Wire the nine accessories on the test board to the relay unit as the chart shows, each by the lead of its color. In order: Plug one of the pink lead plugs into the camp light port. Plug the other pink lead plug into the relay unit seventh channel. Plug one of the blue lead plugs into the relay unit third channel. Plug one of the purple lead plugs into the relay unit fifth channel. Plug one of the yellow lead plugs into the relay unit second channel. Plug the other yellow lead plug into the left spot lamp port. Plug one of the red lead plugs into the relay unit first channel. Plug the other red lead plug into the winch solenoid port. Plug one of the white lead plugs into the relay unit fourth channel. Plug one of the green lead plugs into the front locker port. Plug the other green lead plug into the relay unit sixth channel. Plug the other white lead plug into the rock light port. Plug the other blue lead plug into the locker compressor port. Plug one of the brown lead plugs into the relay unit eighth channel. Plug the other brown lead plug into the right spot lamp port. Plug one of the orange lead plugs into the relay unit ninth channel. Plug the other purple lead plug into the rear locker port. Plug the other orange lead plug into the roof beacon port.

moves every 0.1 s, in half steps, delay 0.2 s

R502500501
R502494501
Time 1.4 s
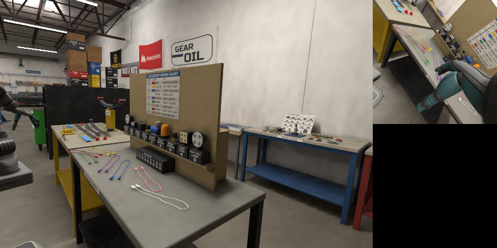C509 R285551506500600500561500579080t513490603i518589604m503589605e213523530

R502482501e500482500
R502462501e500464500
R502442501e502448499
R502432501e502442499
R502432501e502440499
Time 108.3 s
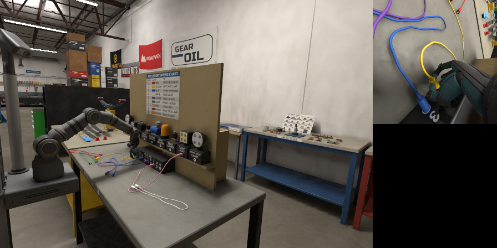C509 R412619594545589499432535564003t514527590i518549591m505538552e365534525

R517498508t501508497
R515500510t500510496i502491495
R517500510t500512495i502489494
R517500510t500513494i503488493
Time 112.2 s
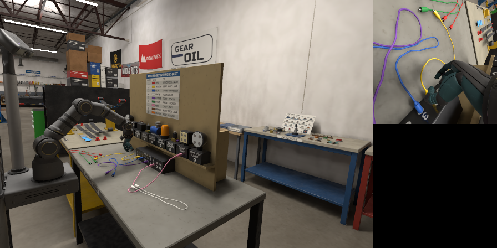C509 R402605587545589499432535564013t514521590i514558591m505536562e357521517

B500503500
B500512500
R500500500 B500525500
B500538500
B500550500
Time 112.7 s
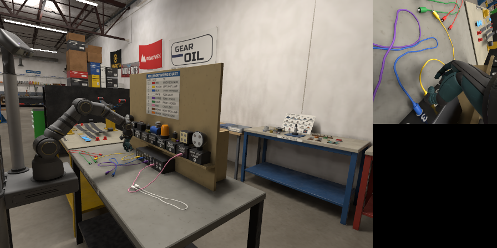C509 R401605589545590499432534564013t514521590i514558591m505536562e356521518

B500559501
B500565501
B500568500
B500568500
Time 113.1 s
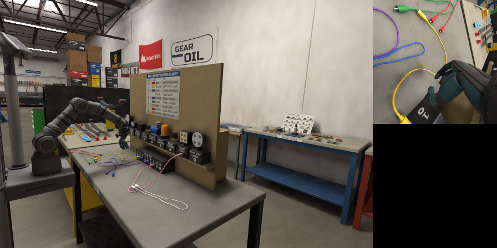C509 R387605605545589499432535564013t514521590i514558591m505536562e344521532

B500565500
B500559501
B500551500
B500539500
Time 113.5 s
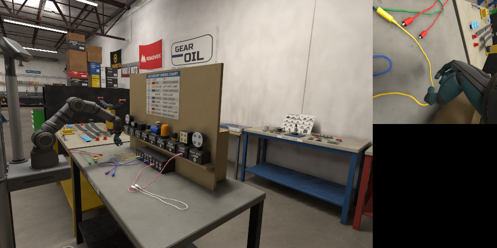C509 R370605626545589499432535564013t514521590i514558591m505536562e327521553

B500526500
B500512500
hold
hold
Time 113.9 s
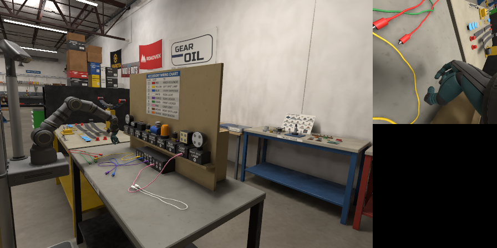C509 R360605637545589499432535564013t514521590i514558591m505536562e316521566

hold
hold
hold
hold
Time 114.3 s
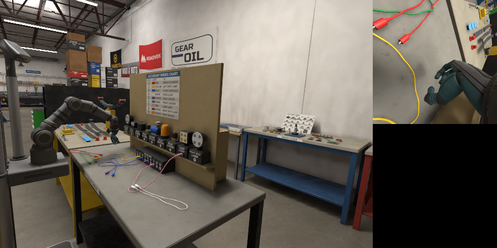C509 R361605637545589499432535564013t514521590i514558591m505536562e315521566

R495500489502518499500
R489500480506536498500
R481500468508556500500
R475500461512568499500
R475500455512576499500
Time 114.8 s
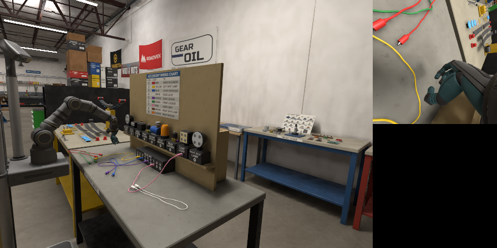C509 R360605636545589497436535568013t514521590i514558591m505536562e314519566

R473500453512580499500
R475500453512582499500
R473500453514584498500
R473500453514584496500
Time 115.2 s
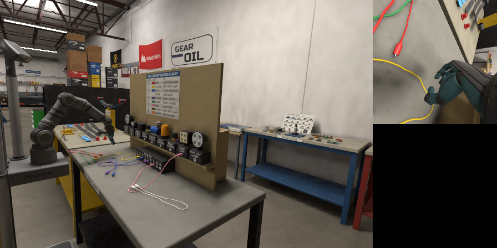C509 R356605629542589486465530589013t514521590i514558591m505536562e307514561

R473498453514584496500
R473500453511582495500
R473500453511582495500
R475500453509584494500e404504521
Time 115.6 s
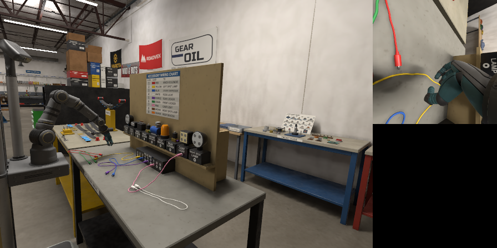C509 R352606621534590474511524597013t514521590i514558591m505536562e294509559

R475498453508584492500
R477496454508584490500
R477494454507584488500
R477496454507584486500
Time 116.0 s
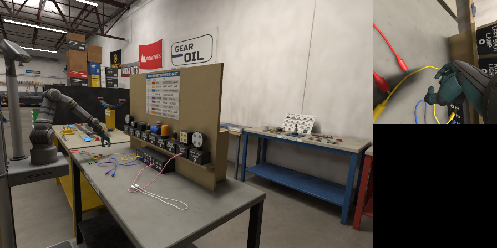C509 R348606614525591466545520587013t514521590i514558591m505536562e284510561

R475496453505584486500
R475498453505584486500
R474498451503584487500
R476500450503584487500
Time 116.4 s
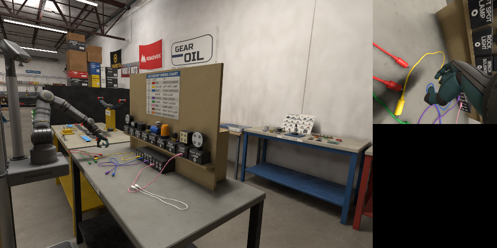C509 R343606606513591460582513556013t514521590i514558591m505536562e266516567

R476500450501584487500
R477504452501582487500
R477510454501578487500
R481528461499564490500
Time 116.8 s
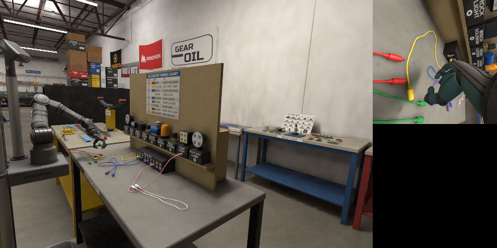C509 R339606599502591459598506517013t514521590i514558591m505536562e258523571

R486542471500548494500
R493538481499528496500
R497526490
hold
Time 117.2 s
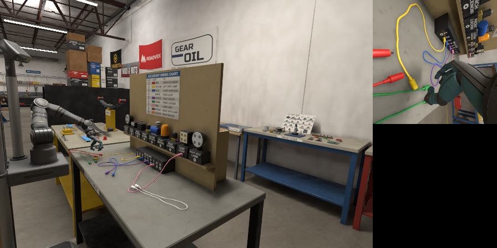C509 R336609594494591460599501486013t514521590i514558591m505536562e255528575

hold
hold
hold
R502520501501498502500
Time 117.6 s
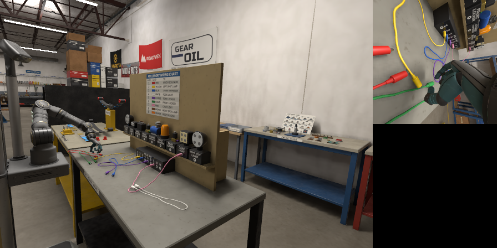C509 R336612593492591460598500480013t514521590i514558591m505536562e255530577

R503542505
R504554507500496500500
R503556505
R503550503
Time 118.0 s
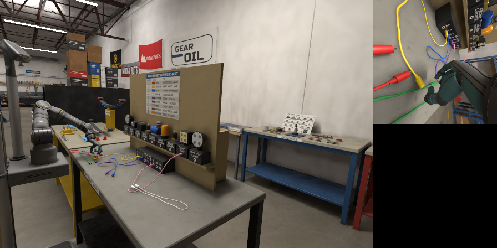C509 R336615593492591460598500481013t514521590i514558591m505536562e256531578

R502544499
R502532499
hold
hold
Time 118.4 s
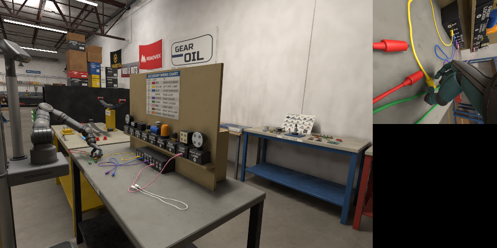C509 R336623594493591460598500482013t514521590i514558591m505536562e256535582

Rt500502500i500498500
Rt500505500i500495500
hold
Ri500495500
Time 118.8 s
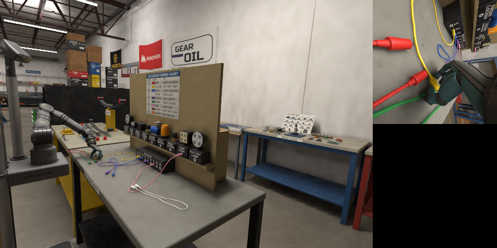C509 R336625594493591460598500482011t514523590i514556591m505536562e257536583

Ri500495500
Rt500501500i500495500
Rt500502500i500495500
Rt500500499i500498499
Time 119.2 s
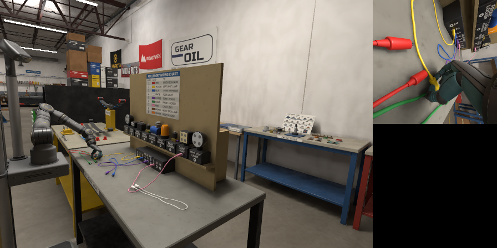C509 R336625594493591460598500482005t514526590i515552592m505536562e257536583

Rt501507496i502493495m500500498
Rt502512493i503488492m500500497
Rt502513493
Rt502514494i503486493m500500497
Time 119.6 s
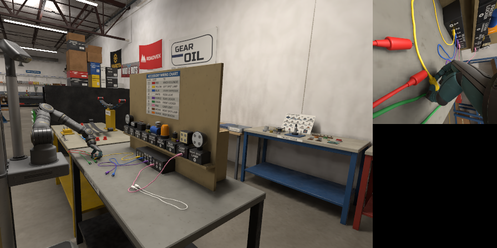C509 R336625594493591460598500482004t514526590i516549591m505536561e257536583

Rm500500497
Rt501514493
Ri503487492m500500497
hold
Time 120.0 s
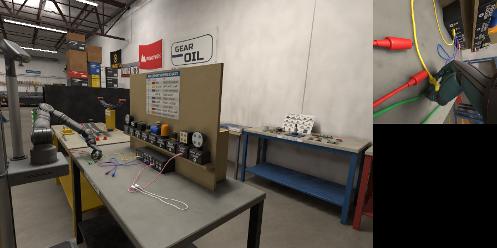C509 R336625594493591460598500482003t515527590i515549592m505536557e257536583

hold
R502478499t501516492i503486491m500500498
R502452499
R502420499
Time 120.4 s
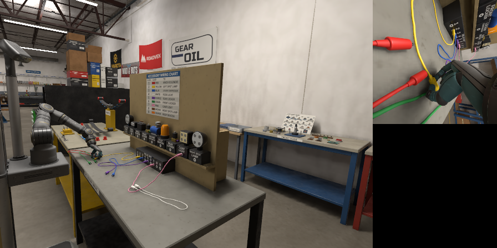C509 R336625594493591460598500482003t515527590i515549592m506536555e257536583

R502396499e488454456
R504374499t502516491i503485490m500501499e487450445
R502360499500498500500
R505354509500490500500
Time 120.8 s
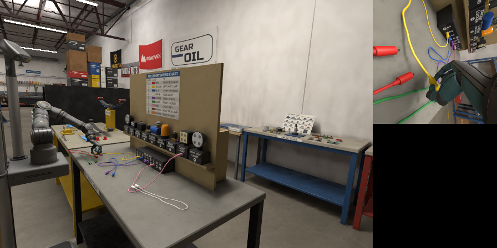C509 R336613594493592460598500482002t514527590i516549592m506536554e256532579

R506360521500478500500
R508388539500462500500
R510422553499448498500
R511450565499438498500
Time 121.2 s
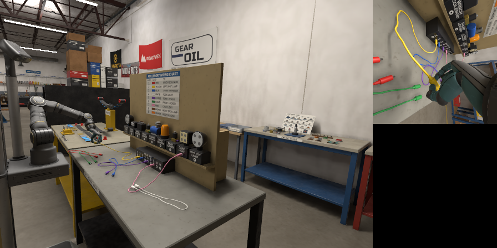C509 R336593596495592461599500488003t514528590i515549592m505537553e254524569

R513466571499432496500
R513472573501430496500
R513476573501430498500
R513480573503430497500
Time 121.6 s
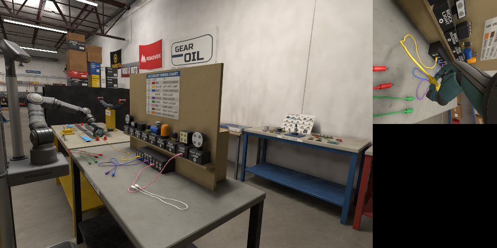C509 R338584605508592461598499519003t514528590i515549592m505537553e255519563

R513482573503430497500
R515484571503430497500
R514484569503430497500
R516484566503430497500
